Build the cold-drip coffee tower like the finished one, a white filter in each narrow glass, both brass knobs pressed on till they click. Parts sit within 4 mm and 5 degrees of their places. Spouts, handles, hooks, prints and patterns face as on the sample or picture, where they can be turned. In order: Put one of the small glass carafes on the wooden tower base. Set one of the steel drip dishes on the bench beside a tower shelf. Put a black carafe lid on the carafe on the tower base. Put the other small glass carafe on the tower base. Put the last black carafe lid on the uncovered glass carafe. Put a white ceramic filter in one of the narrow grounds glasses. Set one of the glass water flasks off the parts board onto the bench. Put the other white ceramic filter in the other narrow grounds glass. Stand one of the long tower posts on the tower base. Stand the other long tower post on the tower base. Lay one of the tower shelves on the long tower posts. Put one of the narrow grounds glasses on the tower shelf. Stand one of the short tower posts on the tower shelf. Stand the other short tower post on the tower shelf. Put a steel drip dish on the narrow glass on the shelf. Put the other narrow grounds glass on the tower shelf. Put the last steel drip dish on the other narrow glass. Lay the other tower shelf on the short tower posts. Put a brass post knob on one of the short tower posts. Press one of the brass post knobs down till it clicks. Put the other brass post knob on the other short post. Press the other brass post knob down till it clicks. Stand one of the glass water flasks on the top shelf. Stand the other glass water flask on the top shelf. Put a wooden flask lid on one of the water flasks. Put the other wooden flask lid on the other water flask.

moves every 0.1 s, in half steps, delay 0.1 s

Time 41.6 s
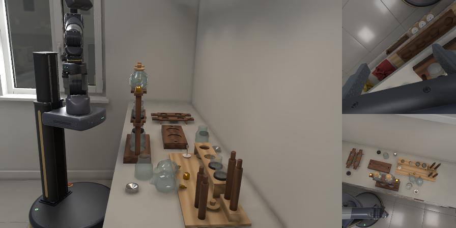C516 R393563547500600500532500595110e366486625

hold
R500506500
R500520500e500518500
R500536500e500536500
R499544502e500544500
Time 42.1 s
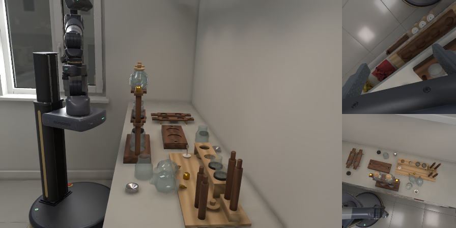C516 R393566547500600500532500595110e367487624

R499540502e500542500
R500532500e499540502
R500514500
hold
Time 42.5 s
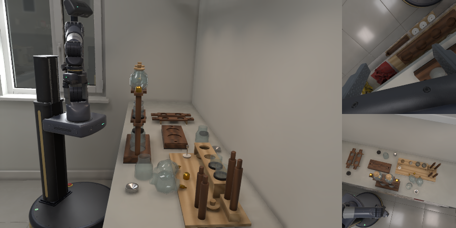C516 R393575547500600500532500595110e367496624

hold
hold
hold
R502496505500496500467
R505488510501488503500
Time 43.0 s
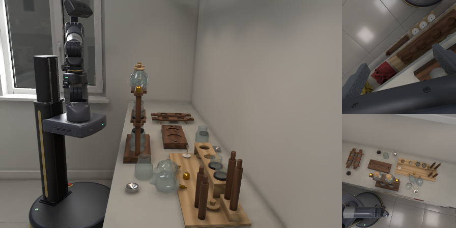C516 R393574547500600500532500595110e366497625

R509478516502480505500
R512470521502474507500
R515464524499468508500
R516462527499464508500
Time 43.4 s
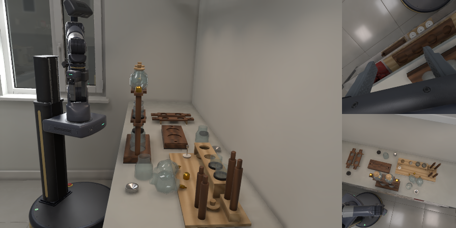C516 R395570550497600501518500598077e367496627

R516462527501464509500
R518460527501464509500
R518460527499464508500
R516460527499464508500
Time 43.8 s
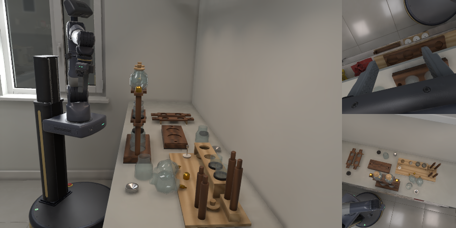C516 R399562556490599499491500600077e366496631

R516460527499464510500
R517462525497464509500
R517462525497466508500
R517460525497466508500
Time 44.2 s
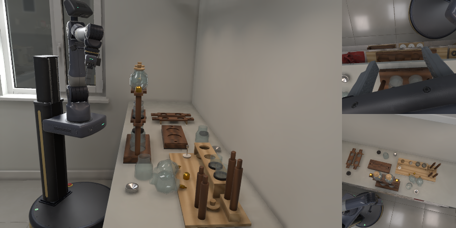C516 R402553562484599494465500593077e365495635

R519460526497464508500
R519460526495464507500
R519460526494464506500
R517462525494464506500
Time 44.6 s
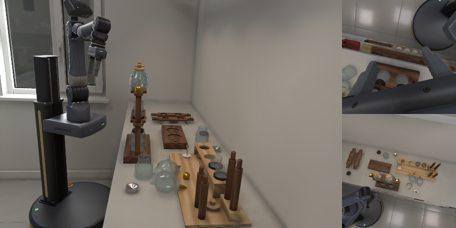C516 R406544568481597486441500581077e363495639

R519460524494464506500
R520460522494466506500
R518464521494468506500
R514470520494472504500
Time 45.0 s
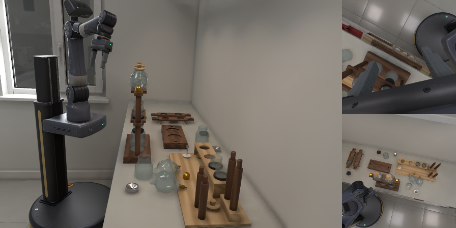C516 R411536573482595476421500562077e360495643

R512476515497478503500
R509484510497486501500
R503492503
R500498500500498500500
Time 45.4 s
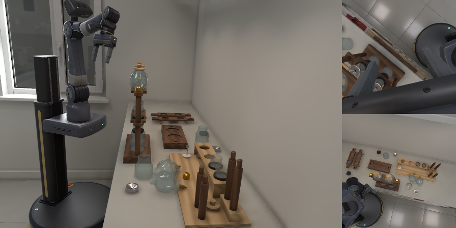C516 R413530576484594470412500548077e359495644

hold
R500500500
B500500501
B500500508
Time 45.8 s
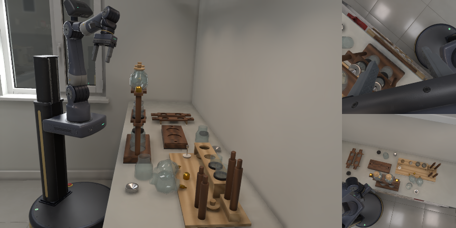C516 R413530577484594470412500547077e359495644

B501499523
B502498539
B503497552
B503497561
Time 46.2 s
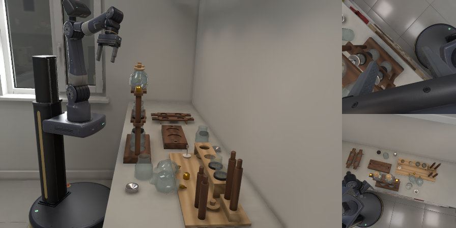C516 R419530582487594468408500539077e359495645

B503497567
B503497569
B503497566
B502498558
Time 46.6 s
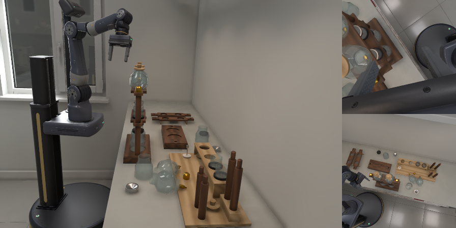C516 R432530596493594466402500520077e360495646

B502498548
B502499535
B501499520
hold
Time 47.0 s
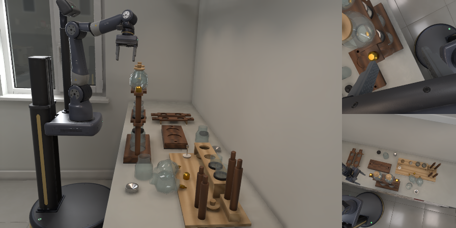C516 R439530607498594466400500507077e361495647

hold
hold
hold
R513506505500498500500
R530514512498494499500
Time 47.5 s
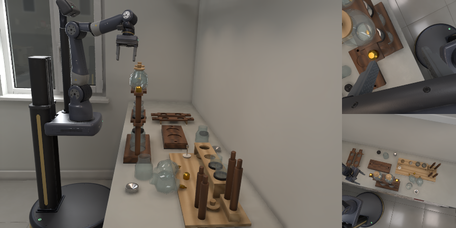C516 R439530607498594466400500507077e361495647

R554524521497490501500
R572532529496486501500
R586542532496482501500
R591548530494480498500
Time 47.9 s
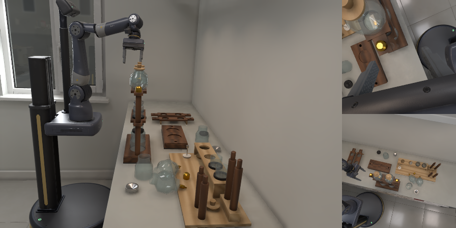C516 R449535612500593464400499500077e368495645

R593554524494480498500
R592558521494480498500
R590562516492480497500
R588564509492480497500
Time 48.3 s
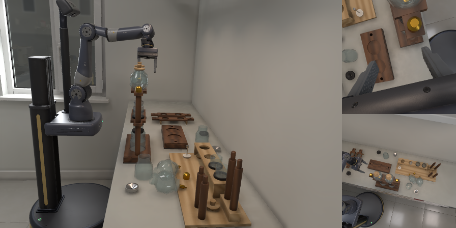C516 R470546617506591460401499485077e383497645

R586566502492480497500
R585570500492480497500
R582572497493480495500
R579572493491480495500
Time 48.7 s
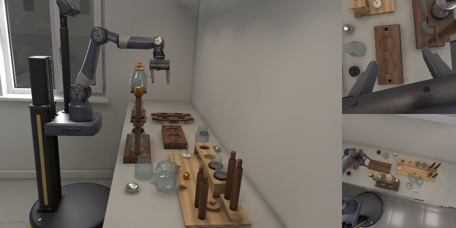C516 R489561619513589456404499471077e398502646

R581574492491478495500
R583574493491478495500
R581574492491480495500
R581574492491480495500
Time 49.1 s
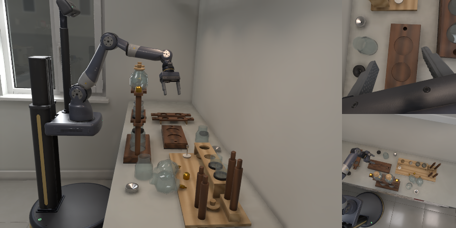C516 R507577618522586453410499456077e412509646

R579572491494480494500
R579570491494478494500
R581572492492478493500
R581572492492480493500
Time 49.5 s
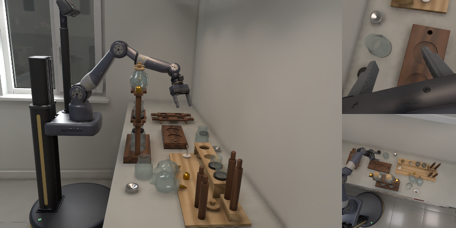C516 R525593617532582453418499443077e426520645

R575566492494482492500
R566556493496484492500
R548540496496488494500
R531528496497492497500
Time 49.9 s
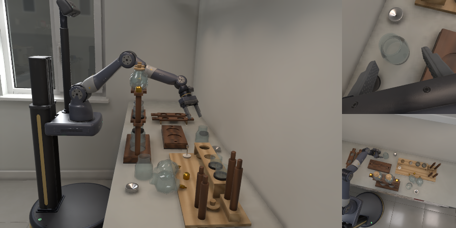C516 R542608616542578454426500432077e438533645

R514512496499494497500
R503502497
hold
hold
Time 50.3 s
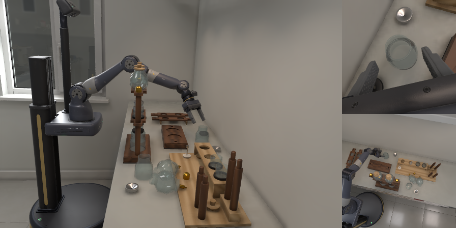C516 R546612616545577455429500429077e440538644

hold
hold
hold
R496496501
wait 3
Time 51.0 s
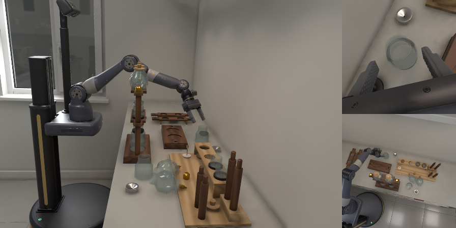C516 R546612616545577455429500429077e440537644

R505510493
R513520486
R521532477500502500500
R522536474
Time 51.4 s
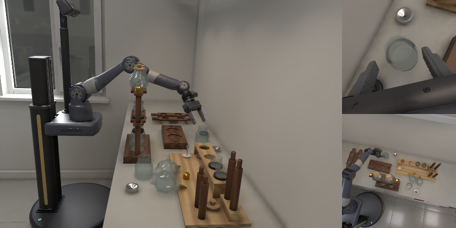C516 R547614614545577455429500429077e442540643

R519530477
R512518485498500499470
R505508493
R501504498
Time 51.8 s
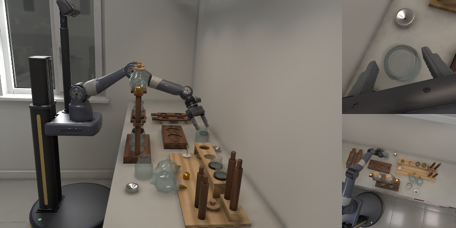C516 R552621610545577454429500430076e446548641

hold
R498498499
hold
hold
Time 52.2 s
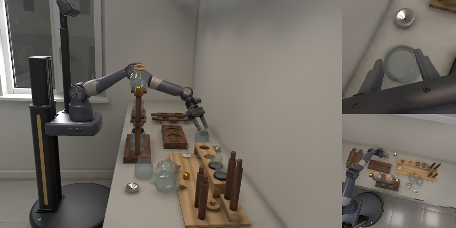C516 R552621610545576454429499430053e446548641

hold
R498498499500500500490
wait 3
R498496499
R498484499
R497468501
R491452507
R481446517502500501500
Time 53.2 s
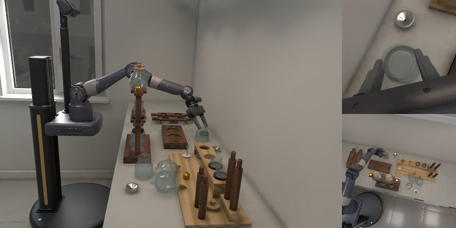C516 R552618610545577454429499430053e445547641

R464454530
R451470542
R439476555497494497500
R430478562494488494500
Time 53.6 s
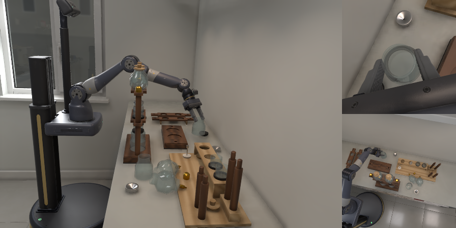C516 R545610616545577454429500430053e439536644

R421484568
R421492568
R426498561501504503500
R433502553505508504500
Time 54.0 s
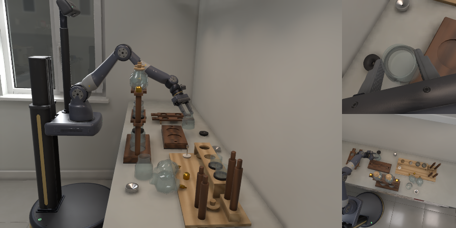C516 R529607630550574455433500426053e427521651

R451502538505508504500
R468500525503506503500
R483500511
hold
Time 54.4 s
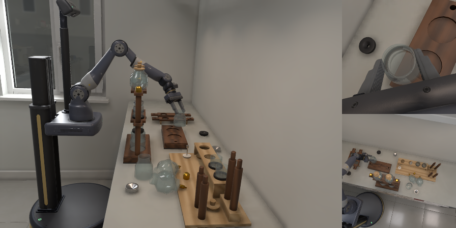C516 R519607639546576455430500429053e422517655

hold
hold
hold
R488500487
R476502477
